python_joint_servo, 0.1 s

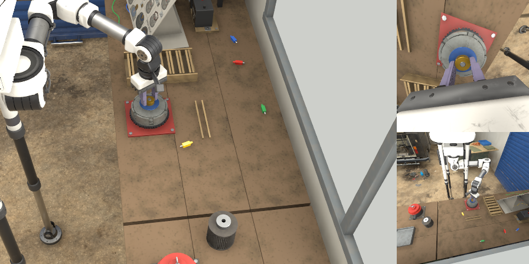R joints -95 93 94 127 90 85 20, 569 200 896, 0 0 -100, -79 -62 0, 33. Torso joints 653. Base. Camera 627 -1051 2274, 6 63 -78, 100 -2 6
arm.servo_j([-1.650, 1.628, 1.638, 2.214, 1.565, 1.482, 0.346])
arm.gripper.move(0.033)
torso.move(0.653)
base.move(0.000, 0.000, 0.000)

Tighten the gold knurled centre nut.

arm.servo_j([-1.642, 1.634, 1.642, 2.216, 1.563, 1.476, 0.878])
arm.gripper.move(0.021)
